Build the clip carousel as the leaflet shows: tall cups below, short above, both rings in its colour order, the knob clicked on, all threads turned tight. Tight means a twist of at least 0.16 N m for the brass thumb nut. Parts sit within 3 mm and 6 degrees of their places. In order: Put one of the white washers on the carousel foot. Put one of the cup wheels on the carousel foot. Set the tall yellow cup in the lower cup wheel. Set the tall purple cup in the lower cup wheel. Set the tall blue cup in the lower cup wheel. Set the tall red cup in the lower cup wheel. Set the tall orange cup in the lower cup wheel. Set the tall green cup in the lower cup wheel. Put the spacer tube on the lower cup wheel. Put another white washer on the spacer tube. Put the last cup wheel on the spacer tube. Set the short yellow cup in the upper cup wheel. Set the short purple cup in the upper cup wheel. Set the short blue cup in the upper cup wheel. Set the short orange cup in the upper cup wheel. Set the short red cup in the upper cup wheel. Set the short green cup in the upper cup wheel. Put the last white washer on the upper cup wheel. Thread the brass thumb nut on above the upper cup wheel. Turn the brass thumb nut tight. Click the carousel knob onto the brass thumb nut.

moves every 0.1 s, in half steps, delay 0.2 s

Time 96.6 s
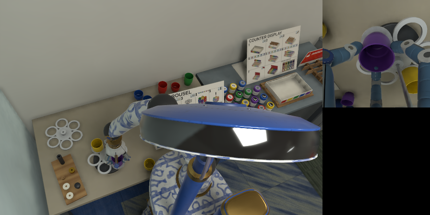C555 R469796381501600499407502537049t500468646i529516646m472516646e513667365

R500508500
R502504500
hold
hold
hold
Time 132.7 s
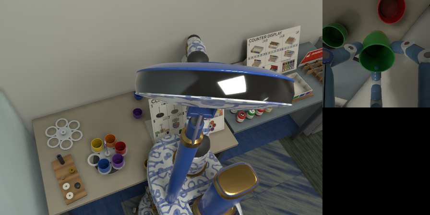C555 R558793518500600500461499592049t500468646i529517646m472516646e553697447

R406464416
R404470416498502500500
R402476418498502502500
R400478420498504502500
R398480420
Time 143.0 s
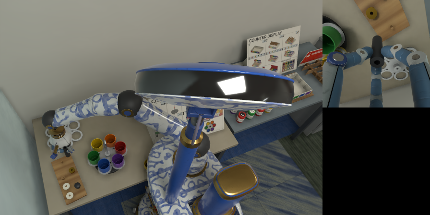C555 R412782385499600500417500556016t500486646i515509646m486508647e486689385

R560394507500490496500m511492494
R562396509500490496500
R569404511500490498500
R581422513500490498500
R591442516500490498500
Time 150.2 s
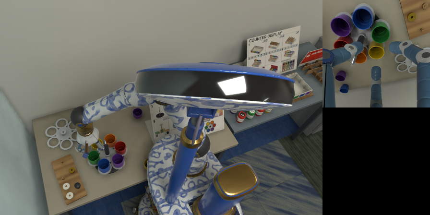C555 R441767378501600503410500544047t500469647i527516647m473516646e514664382

R432592445496506502500
R440600453496506502500
R438604455498506504500
R438600455498504504500
R442592456
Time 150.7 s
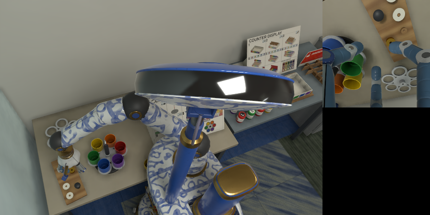C555 R422788363502600500413501548047t500469647i527516647m473516646e491681377

R450582462498502502500
R467564475
R483548489
R494526498
hold
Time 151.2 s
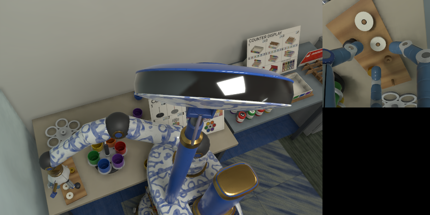C555 R410809353502600500414502551047t500469647i527516647m473516646e476703371

R500500500500500502500
hold
R500502500t500503500i498499500m502499500
R500514500t500505500i496498500m504498500
R500528502t500505500i496498500m504498500
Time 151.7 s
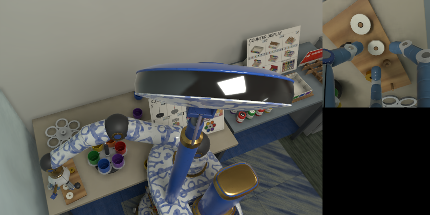C555 R409812353500600500414501551046t500469647i527516647m473516646e475705370

R500532502500498500500t500505500i496498500m504498500
R502526500t500505500i496497500m504498500
R502516500t500505500i496497500m504498500
Rt500505500i496497500m504498500
R500500500500502500500t500505500i496498500m504497500
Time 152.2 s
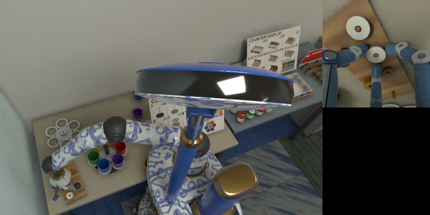C555 R409818353501600500413501550032t500477647i521512647m479513646e474708370

Rt500500499i499500500m504497500
R500500500t500503498i496498498m503498498
Rt500507497i491495496m507495496
Rt500507498i492496497m506497497
R500498500t500506498i493496497
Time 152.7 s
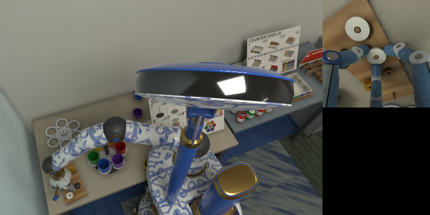C555 R409818353501600500414501551027t500479646i519511647m481511647e474709370

R500486500
R502470502m507496497
R510458508
R521450517500498500500
R533432527500496500500
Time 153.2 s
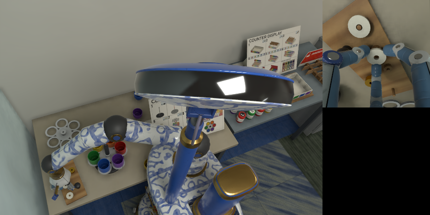C555 R410814353500600500414501551026t500480646i518510646m481511646e475707370

R542414534500494500500
R548400538500492500500t500506497i492496496m508495496
R550392540500490498500t500507497i491495496m509495496
R554390540500490498500m510494496
R556392544500490498500
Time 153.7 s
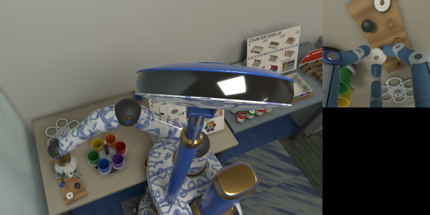C555 R419794361499600500411499546026t500480646i518510646m481511646e485688376

R562400549500490496500
R569410557500490496500
R579424565500490496500
R583438570502490498500
R581460569500492498500
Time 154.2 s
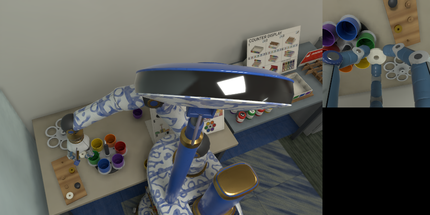C555 R435768374499600499407499537025t500480646i518510646m481511646e506669382

R573478563500494498500
R556494548500496496500
R540502534
R521504517t500506498i493496497m508495496
R506502508t500505499i494497498m507496497
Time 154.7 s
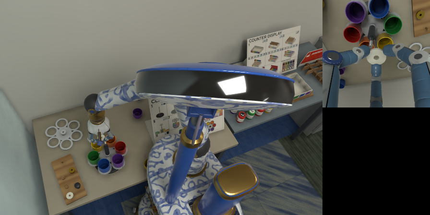C555 R454761389499600499405500532025t500480646i518510646m481511646e525659383

hold
Rt500505498
R500502498
R500514498502500498500
R500528496502500496500
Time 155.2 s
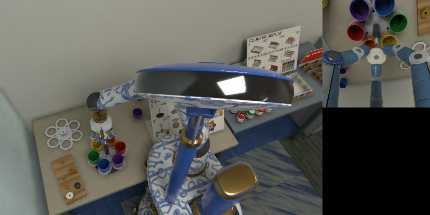C555 R455761391500600499405500532026t500480647i519510646m481511646e526659383

R498532498
R500528500
R500518500
R500512500
R500510500
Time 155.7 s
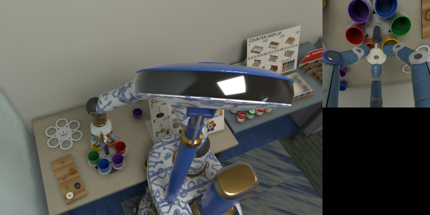C555 R455768391502600500405502532026t500480647i519510647m481511646e522661385

R502510500
R502508500
R500506500
hold
hold
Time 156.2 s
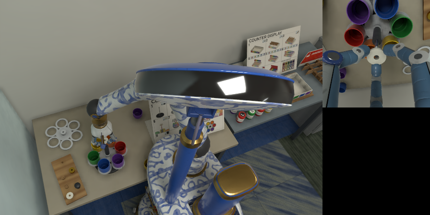C555 R455770391502600500405502532026t500480647i519510647m481511646e521661385

hold
R502510500498500502500
R502520500
R500524500
R500524500500500502500
R500520500
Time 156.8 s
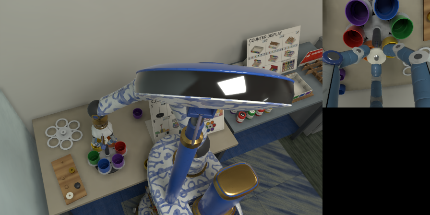C555 R455773390501600499405501532026t500480647i519510647m481511646e520662386

R502514500
R500506502
R500502502
R500500500
R500502498
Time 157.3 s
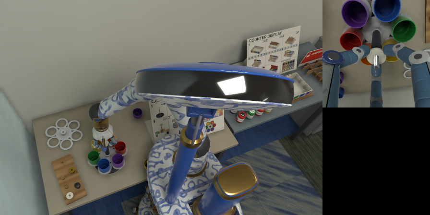C555 R455777391500600499405501532026t500480647i519510647m481511646e518663387

hold
R502504500
R502514500
R500526500
R498532500
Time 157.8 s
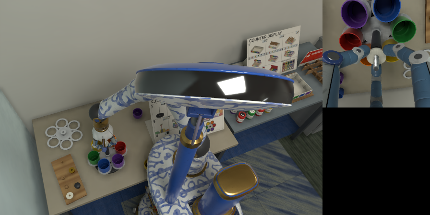C555 R455778390500600499405501532026t500480647i519510647m481511646e518663387

R500530500
R502518500
hold
hold
hold
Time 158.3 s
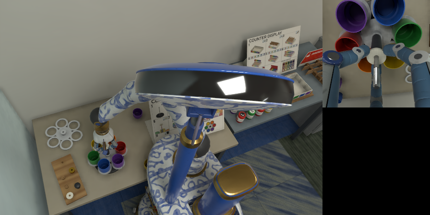C555 R455785390501600499405501532026t500480647i519510647m481511646e514665388

Rt500503499i497498499m504498498
Rt500499500i499500500m501500500
R500500500500502500500i501500500m499500500
R500496500t500498500i501501500m499501500
R500482500t500498500i502501500m498501500
R500464500t500497500i502502500m498501500
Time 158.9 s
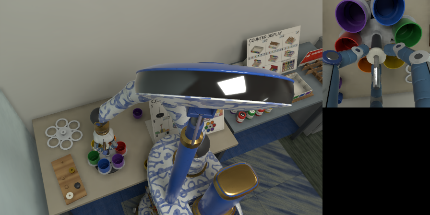C555 R455785390500600499406501533029t500478647i520511647m480512647e514665388

R500444500t500493500i506504500m494503500
R500430500m495502500
R500430502m497502500
R502440506m499501500
R503456522
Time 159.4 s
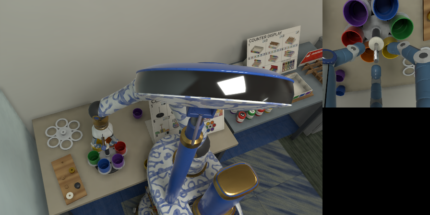C555 R455772391500600499406500533042t500471647i525514647m475514647e520662386

R504466544
R509474574
R514482595
R521504607
R523528613
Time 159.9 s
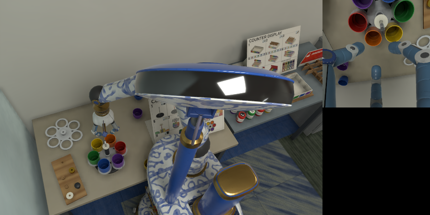C555 R457761402500600499406500533044t500470647i526515647m474515647e526660386

R525548613
R525556611
R525558609
R525558607
R520554599
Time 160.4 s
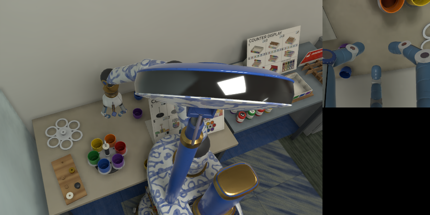C555 R463771431500600498406501533044t500470647i526515647m474515647e523663398

R516546587
R511536564
R508528542
R503516520
R500504508
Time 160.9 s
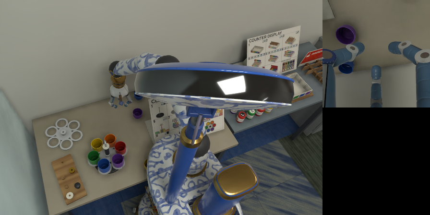C555 R467783453500600498406501533044t500470647i526515647m474515647e519672412

hold
hold
hold
R500500500 B500502500
B498506500
B496511500
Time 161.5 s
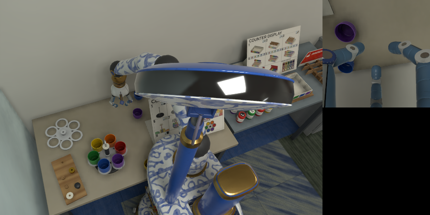C555 R467785455500600499406500533044t500470647i526515647m474515647e518673414

B494516500
B493521500
B492525500
B490529500
B488532500
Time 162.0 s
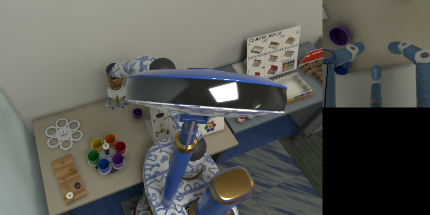C555 R462785451500600499406500533044t500470647i526515647m474515647e513673409

B487535500
B487538500
B486541500
B485543500
B485544500
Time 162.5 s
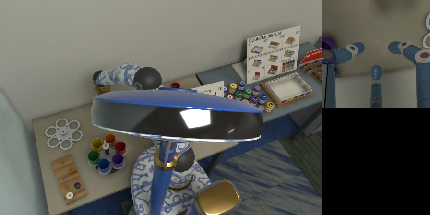C555 R449785438500600499406500533044t500470647i526515647m474515647e499673397

B485545500
B484545500
B484545500
B484544500
B485543500
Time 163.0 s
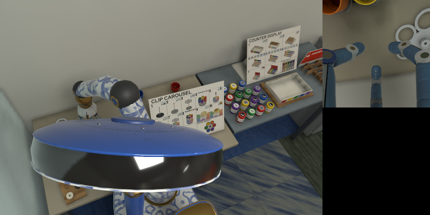C555 R430785422500600499406500533044t500470647i526515647m474515647e481673381

B486541500
B487539500
B487536500
B488533500
B490530501
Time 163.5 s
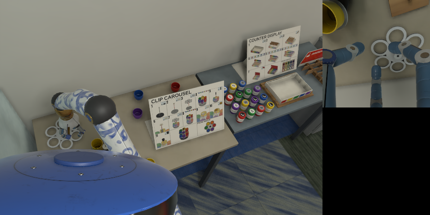C555 R413785406500600499406500533044t500470647i526515647m474515647e463673365

B491526500
B493521500
B494517500
B496512500
B497508500
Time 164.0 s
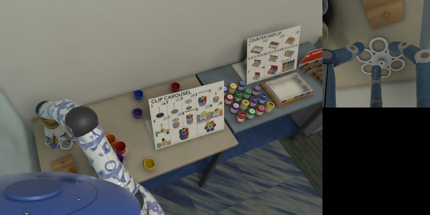C555 R401785395500600499406500533044t500470647i526515647m474515647e452673355

hold
hold
hold
hold
R500498502
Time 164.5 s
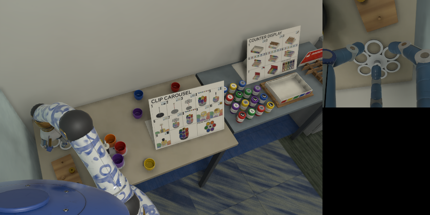C555 R398785393500600499406500533044t500470647i526515647m474515647e449673352

R497486512500506500500
R493476526500516500500
R488482547500530500500
R485498567500542500500
R481526579500552500500
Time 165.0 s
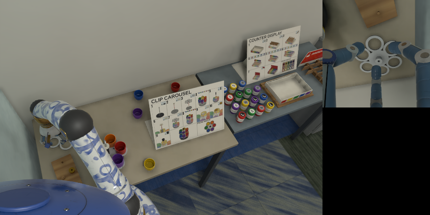C555 R397781397500600499408500540044t500470647i526515647m474515647e449674352

R481552581500558500500
R481580577502560500500
R483594571502558500500
R487596561502552502500
R490584548504542502500
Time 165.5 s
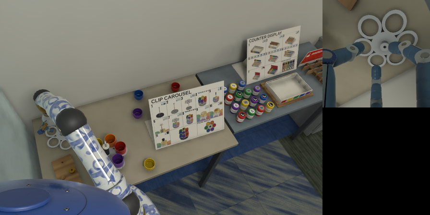C555 R392794417501600498439502579044t500470647i526515647m474515647e440688363

R493566534504528502500
R495548520502516502500
R498526510
hold
hold
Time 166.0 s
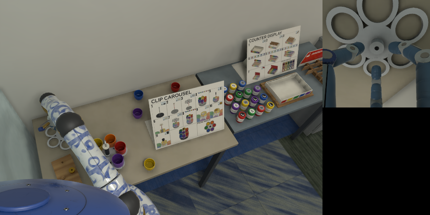C555 R390812427500600499463501593044t500470647i526515647m474515647e434707372

hold
hold
hold
R500514498t500506500i495497500m505497500
R500528498
R498532500t500506500i495497500
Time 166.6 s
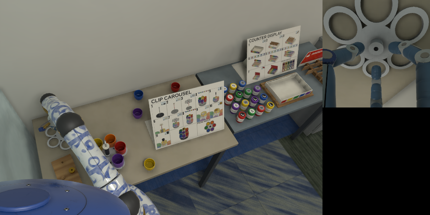C555 R390812427500600499463501593044t500470647i526515647m474515647e433708372

R500524500500498500500t500506500i495497500m505497500
R500514500t500506500i495497500m505497500
R500504500500500500500t500506500i495497500m505497500
R500500500500502500500t500500499i495497500m505497500
Rt500502499i497499499m502498499
